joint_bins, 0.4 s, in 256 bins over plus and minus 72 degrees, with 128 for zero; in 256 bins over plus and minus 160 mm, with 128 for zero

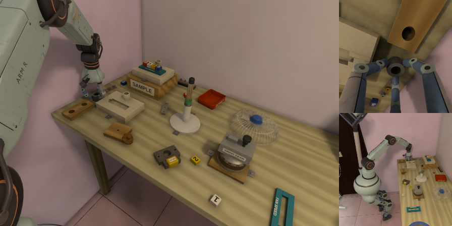R joints -12 50 70 3 48 -51, 599 156 27, 5 8 -100, 48 87 10, 38, tips 0 -26 147, 23 14 148, -24 14 147. Torso joints 253. Camera -80 -249 529, 78 6 -63, 13 -99 7

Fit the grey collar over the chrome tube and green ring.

128 128 128 128 128 128 37 128 138 125 117 122 122 136 124 123 128
